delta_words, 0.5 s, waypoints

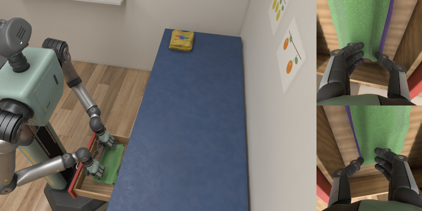R -361 1363 602, 12 99 -3, 98 -13 -17, 26, tips 0 -22 145, 23 21 147, 0 21 146, -23 21 146. L -325 1366 802, 14 99 -4, -97 14 17, 26, tips 0 23 145, 23 -21 146, 0 -21 147, -23 -21 147. Base. Camera 2071, 0 77 64, 100 0 0

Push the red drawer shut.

R right 19 up 105 near 18 tipnear 1 tipright 5 open 1t500500500i500500500m500500500r500500500 L right 22 up 106 away 11 tipnear 1 tipright 5 open 1t500500500i500500500m500500500r500500500 B500500500
